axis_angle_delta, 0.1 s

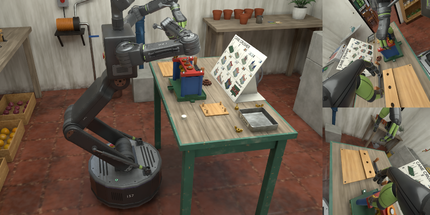R 362 58 993, -1 -2 -100, 74 67 -2, 46, tips 14 16 124, 24 76 126, 6 76 125, -10 40 66, -22 40 59. L 436 265 1060, 0 0 -100, -28 96 0, 45, tips 15 -17 124, 24 -77 125, 6 -77 125, -10 -40 66, -21 -39 59. Base. Camera -100 -1620 1615, 19 84 -50, 98 -22 0

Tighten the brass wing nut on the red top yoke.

right position: 2.2 0.7 -0.1; rotation: 0.98 -0.17 -0.09 0.2; gripper: 4.4; thumb: 0.0 0.1 0.0; index: 0.0 0.1 0.0; middle: 0.0 0.0 0.0; ring: 0.0 0.0 0.0; little: 0.0 0.0 0.0
left position: 0.0 0.0 0.0; rotation: 0.94 0.34 -0.01 0.1; gripper: 4.6; thumb: 0.0 0.1 0.0; index: 0.0 0.0 0.0; ring: 0.0 0.0 0.0; little: 0.0 0.0 0.0
base: 0.0 0.0 0.0
